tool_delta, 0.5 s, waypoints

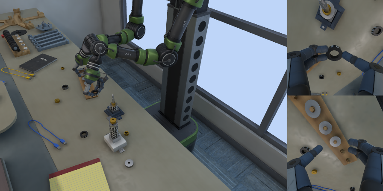R -339 782 1148, 0 100 0, 100 0 -7, 63, tips 0 -41 140, 12 40 141, -12 39 141. L -240 731 911, -1 100 0, -47 0 -88, 30, tips 0 24 129, 12 -23 130, -12 -24 131. Base. Camera 848, 1 63 78, 100 -1 0

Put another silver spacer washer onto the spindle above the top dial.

R492501519500499500499t500500500i500500500m500500500 L572475474501501484486t500494498i500503499m500504498 B500500500
